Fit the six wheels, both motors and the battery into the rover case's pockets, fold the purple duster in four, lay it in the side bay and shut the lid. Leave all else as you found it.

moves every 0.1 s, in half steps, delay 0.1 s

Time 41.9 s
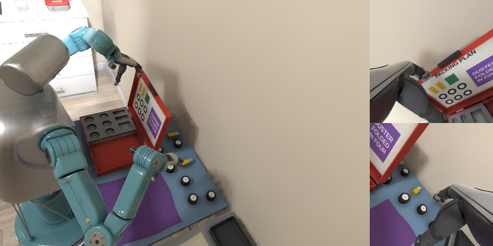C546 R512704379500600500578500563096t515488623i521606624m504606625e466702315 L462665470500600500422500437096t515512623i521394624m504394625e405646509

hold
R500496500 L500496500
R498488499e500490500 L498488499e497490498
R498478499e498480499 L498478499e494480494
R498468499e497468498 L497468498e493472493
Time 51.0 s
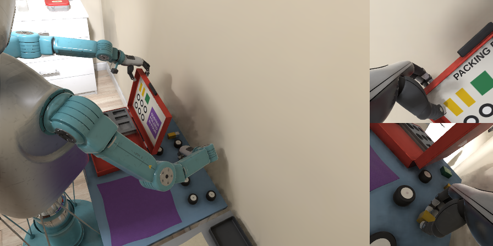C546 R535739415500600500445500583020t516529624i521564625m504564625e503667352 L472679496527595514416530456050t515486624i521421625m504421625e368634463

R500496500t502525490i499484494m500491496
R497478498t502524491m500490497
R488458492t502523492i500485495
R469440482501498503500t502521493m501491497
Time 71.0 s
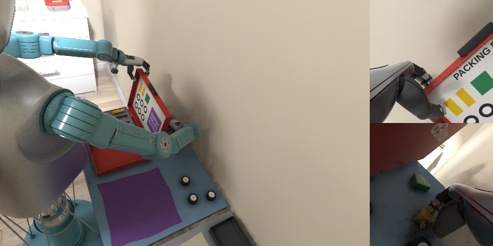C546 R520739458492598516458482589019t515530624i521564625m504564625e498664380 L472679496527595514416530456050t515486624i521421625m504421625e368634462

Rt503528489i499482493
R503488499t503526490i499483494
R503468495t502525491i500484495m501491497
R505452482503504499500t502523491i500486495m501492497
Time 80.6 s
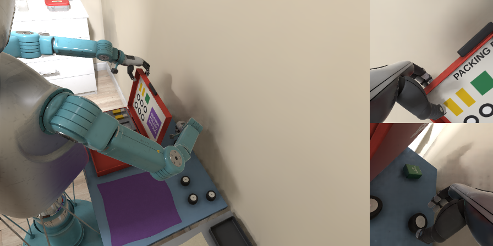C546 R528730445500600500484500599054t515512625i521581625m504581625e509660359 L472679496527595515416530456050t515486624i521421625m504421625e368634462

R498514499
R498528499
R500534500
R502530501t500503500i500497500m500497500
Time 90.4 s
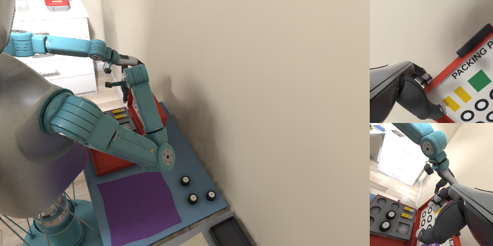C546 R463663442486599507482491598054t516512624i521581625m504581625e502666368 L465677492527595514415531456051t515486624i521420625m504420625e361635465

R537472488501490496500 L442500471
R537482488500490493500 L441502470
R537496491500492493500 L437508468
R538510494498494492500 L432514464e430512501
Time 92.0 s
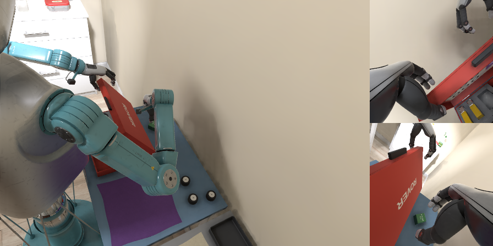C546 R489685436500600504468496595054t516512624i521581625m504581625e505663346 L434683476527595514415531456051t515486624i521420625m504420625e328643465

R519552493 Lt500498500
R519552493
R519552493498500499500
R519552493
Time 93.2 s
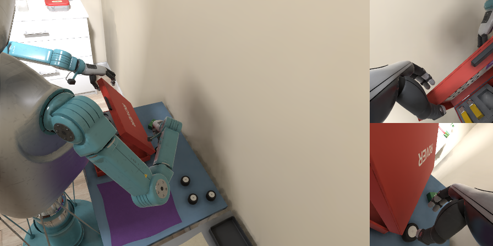C546 R501719432500600501468499595054t516512624i521581625m504581625e499668339 L434683476527595514415531456050t515485624i521420625m504420625e328643465

R512540496498500499500
R509536497
R507530497 Lt500500499
R504522498
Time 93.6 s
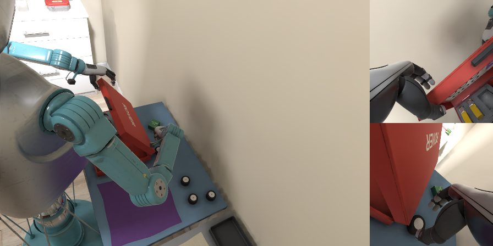C546 R503728431500600500468500595054t516512624i521581625m504581625e497670340 L434683476527595514415531456050t515485624i521420625m504421625e328643465

R501512498
Lt501500500
hold
hold
R502514501 Lt500499501
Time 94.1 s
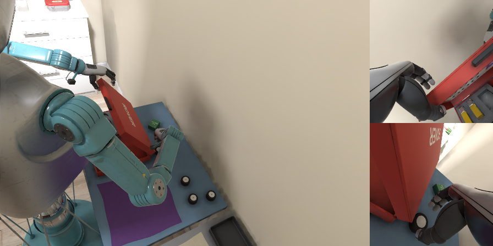C546 R504730430500600500468500595054t516512624i521581625m504581625e496670341 L435684476527595514415531456051t515486624i521420625m504420625e328643465

R502528501e487512508
R500532500
R500530500t499503500i500497500m500498500 Lt500498500
R500524500t499506500i500495500m500495500
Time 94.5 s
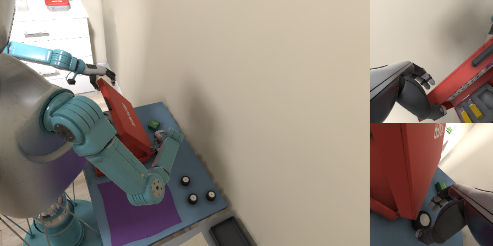C546 R504735431500600500468500595054t516512624i521581625m504581625e494672342 L434684476527595514415531456051t515486625i521420625m504420625e328643465

R500516500i500495500
R500508500t500504500i500495500m500495500
Rt500504500i500496500m500495500
Ri500497500
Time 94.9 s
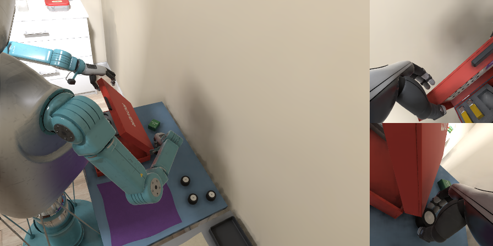C546 R504739430500600500468500595043t515517624i521576625m504576625e493673343 L434683476527595514415531456051t515486625i521420625m504420625e328643465

Rt500503500i500496500m500496500
Rt500503500
R500498500t500504500m500499500
R500492500t501515497i500492498m500496498
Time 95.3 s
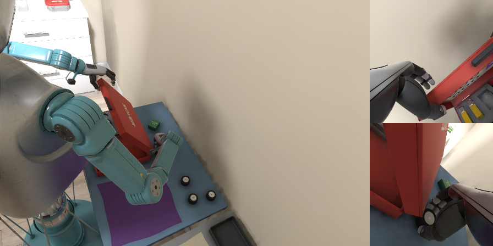C546 R504739430500600500468500595037t515520624i521572625m504572625e493673343 L434683476527595514415531456051t515486625i521420625m504421625e328643465

R501484498t502525493i499486496m500493497
R505482496t502521495i499487497m500493498
R508484491m500492498
R515484481t501515497i500490498m500493499
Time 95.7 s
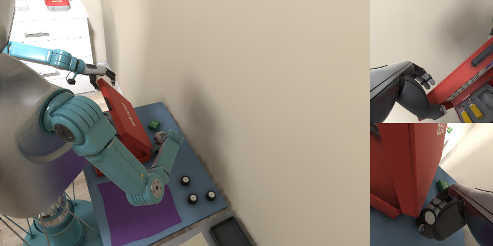C546 R504735430500600500468500595034t515522624i521571625m504572625e494672342 L434683476527595514415531456051t515486625i521420625m504420625e328643465

R521480473500498500500t501510498i500493499m500495499
R525476466t501508499i500494499m500496499 Lt500499499
R526476457t500508499i500495499
R525474452t500507499m500497499
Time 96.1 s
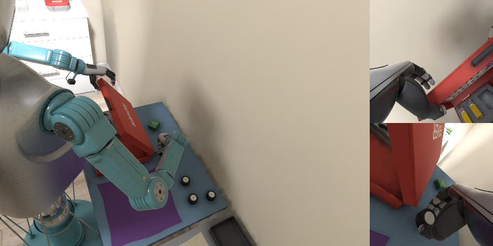C546 R509731424501600500467500594035t515521624i521571625m504571625e497669337 L434684476527595514415531456050t515485624i521420625m504420625e328643465

R522474450502500501500t500507499i500496499 L502498501
R517474449501498503500 L511494505
R510474446t500507499i499497500 L524488511
R501476445 L540480520t500499501
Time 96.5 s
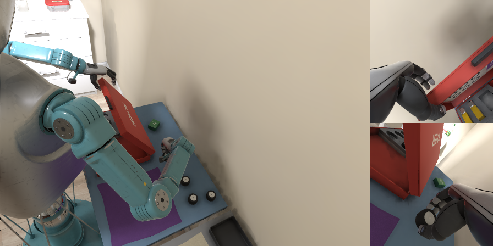C546 R513725413500600501466499594035t515521624i522571625m504571625e500663327 L436683477527595514415530456050t515485624i521420625m504421625e329643465

R491476446501500503500e487478451 L554476527
R479478449499498504500e482482452 L569476534
R468480454t500508499i500495499 L577478540t499500500
R458484462499498504500 L574486537
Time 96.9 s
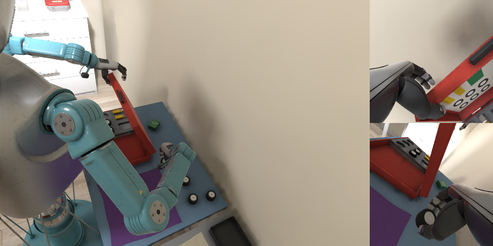C546 R510720401498600501465498594035t515521624i521571626m504571625e498657316 L449678483527595514415530456050t515485625i521420625m504421625e340640467

R451486469 L564492534501500498500
R445488482498500503500 L558498529t500501500
R441490491t500507499i500496499 L554502527
R440494500t500506499i500497499 L548506525
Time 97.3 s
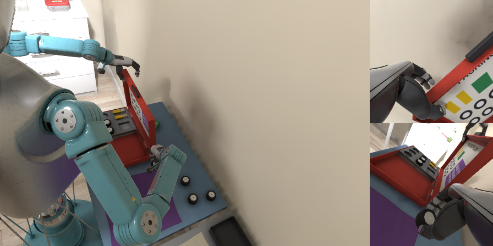C546 R499717396496600500465498594035t515521624i521571625m504571625e493655308 L462677490527595514415530457051t515486624i521420625m504421625e354636466

R439496505501500503500 L540506522
R439498512 L530506516
R440500518t500508499i500496500 L521504512e527490492
R442500521i500495499 L516504508i500501500
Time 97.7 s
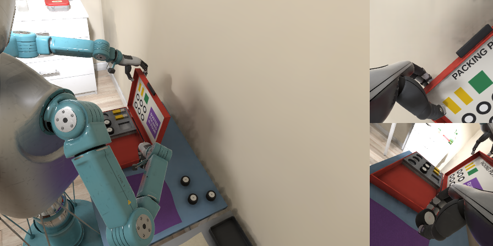C546 R486716397495600500465498594035t515521624i521571625m504571625e488656306 L470678494527595514415530456051t515486624i521420625m504420625e365635464

R444500525t500510498i500494499m501496499 L513504506
R445502528500502500500t500509499 L507504504
R447504529t500508498i499496499e470542523 L503502502
R446504531t500507499m500496500
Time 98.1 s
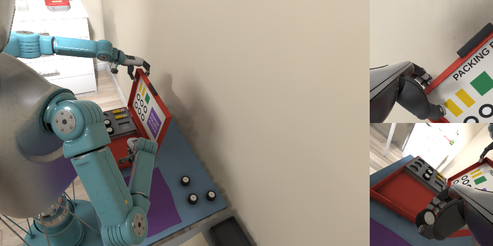C546 R474717403495600500466498594035t515521624i522571625m504571625e484662309 L473679496527595514415531457051t515486624i521421625m504420625e368634462

R447504532m500497500
R448502535t500508499
R449504536501502498500
R449504536t500507499
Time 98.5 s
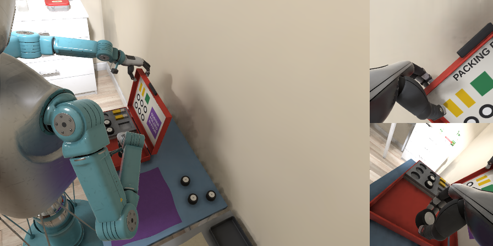C546 R463718410495600500466498594035t514521624i521571625m504571626e478671316 L473679496527595514415531456051t515486624i521421625m504420625e368634462

R449504536i500497500
R451506537500502500500t500506499
R453506538498502499500
R451506537t500505499e455528542
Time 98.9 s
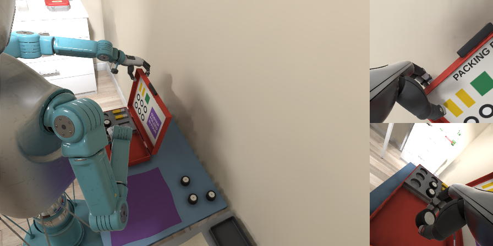C546 R452719418496600500468499595035t514521624i521571626m504571626e470678324 L473679496527595514415531456051t515486624i521421625m504420625e368634462

R451506537501500498500i500498499
R453508538501502498500t500504499m500498499
R453506541501502498500
R453506541t501507499i500497500m500497499e483514544
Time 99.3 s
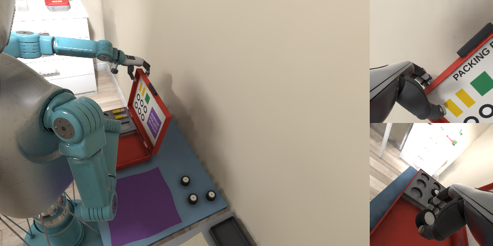C546 R442721426498600500469499595036t514520624i521571625m504571626e461684332 L473679496527595514415531456051t515486624i521421625m504420625e368634462

R453508538t501511498i500495499m500496499e494510544
R454508539501502498500t501513498i499493499m500495499e503508545
R455508538t501512498e511506548
R460508534t501510498i499494499e513504545
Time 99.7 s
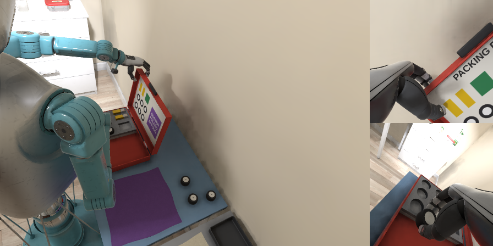C546 R432722434499600500469500595034t515521624i521571625m504571626e458686342 L473679496527595514415531456051t515486624i521421625m504420625e368634462

R466508530500500500500t501509499e508502542
R472508524t500508499i500495499m501496499e505500535
R479508520501500498500t500507499i500496499e504500527
R487508513t500507499i500497499m500497499e505500518
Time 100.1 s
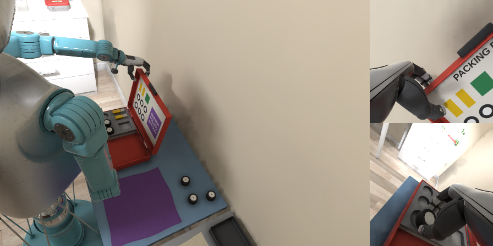C546 R425724440500600500470500595035t515521624i521571625m504571626e460687351 L473679496527595514415531456051t515486624i521421625m504420625e368634462

R493512507t500506499e509500511
R498516503t500505499e514498507
R500518500t500506499i500497500e515498503
R501512498t500507499e509498501
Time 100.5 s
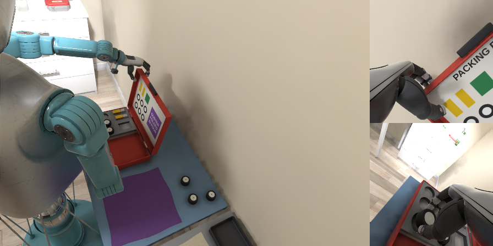C546 R423727442500600500470500595035t515520624i521571625m504571626e462687354 L473679496527595514415531456051t515486624i521421625m504420625e368634462

R500504500t500509499i500496500e504498501
R500500500500502500500t500508499
Rt500507499
Rt500506499i500497499
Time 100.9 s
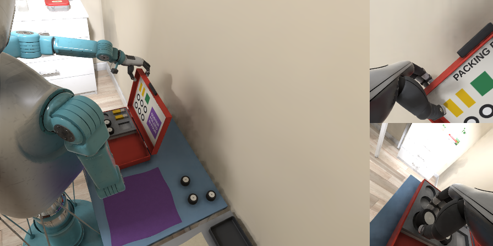C546 R423728442500600500470500595035t515521624i521571626m504571626e463687354 L473679496527595514415531456051t515486624i521421625m504420625e368634462

Rt500504499i500498499m501498499
R499502502t500503499
R499504502
R499508502t500508499i499496500m500497500
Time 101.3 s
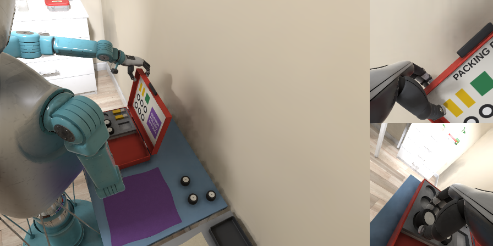C546 R423728442500600500470500596036t515520624i521571625m505571625e463687354 L473679496527595514415531456051t515486624i521421625m504420625e368634462

R500514500t501512498i499494499m500496499
R498516499t501514498i499493499m500495499
R498516499t501512498
R500514500t500510499i500494499
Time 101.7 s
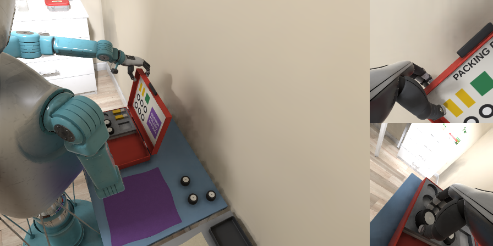C546 R423731442500600500470500596034t515522624i521571625m504571626e463687354 L473679496527595514415531456051t515486624i521421625m504420625e368634462

R500512500t500506499i500496499m500497499
Rt500502500i500499500m500499500
Rt500500499i500501500m500501500
Rt500499500i500502500m500502500
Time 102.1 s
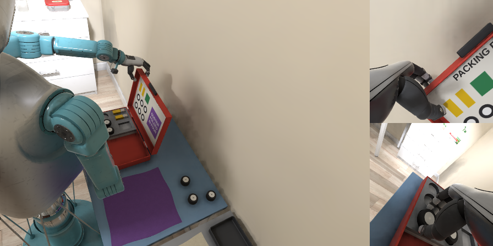C546 R423733442500600500470500596036t514521624i521571626m504572626e463687354 L473679495527595514415531456051t515486624i521421625m504420625e368634462

Rt500498500i500502500m500502500
Rt500498500i500503500m500503500
Rt501494500i500508500m500507500
Rt501493500i500508500m500508500
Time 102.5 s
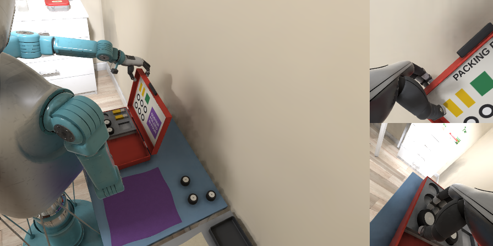C546 R423733442500600500470500596040t514519624i521573625m504574625e463687354 L473679496527595514415531456051t515486624i521421625m504420625e368634462

Rt501496500i500508500m500507500
Rt500499500i500503500
R500500500t500499500i500502500m500506500
R500482500
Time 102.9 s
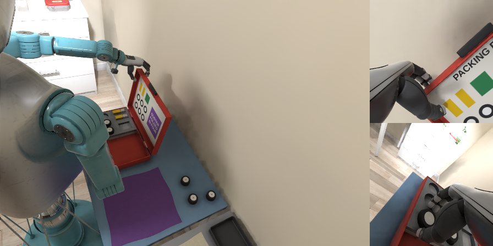C546 R423733442500600500470500596052t515514624i521581625m504580625e463687354 L473679495527595514415531456051t515486624i521421625m504420625e368634462

R504464498i500501500
R519464489502504501500t500499500i500499500m500499500
R537474477501508503500i500499500m500497500
R563480460502512504500
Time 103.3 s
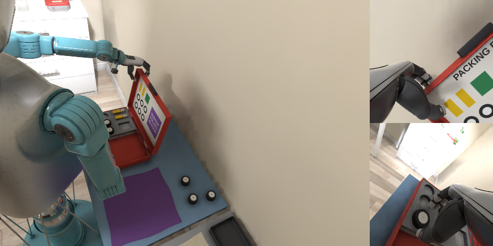C546 R426727440499600501472499596055t515513624i521582625m504584625e464686353 L473679496527595514415531456051t515486624i521421625m504420625e368634462

R581478448504516505500
R589480439506518506500
R593484437506520506500
R592488434504520505500
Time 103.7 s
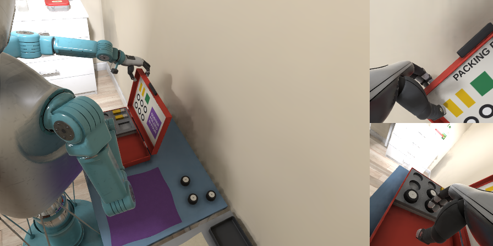C546 R443722429495600504484495599054t515512624i521581625m504582625e474682338 L473679496527595514415531457051t515486624i521421625m504420625e368634462

R591490433502522504500
R589494432503522502500
R587500431502524501500
R587508431500526500500
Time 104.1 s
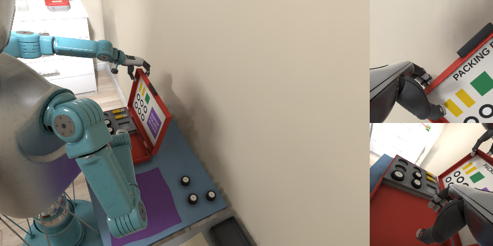C546 R463721415493599508501492600054t515512624i521581625m504582625e484670319 L473679496527595514415531456051t515486624i521421625m504420625e368634462

R588516434498526496500
R592520442496526495500
R599520453493526496500
R606518465493524496500
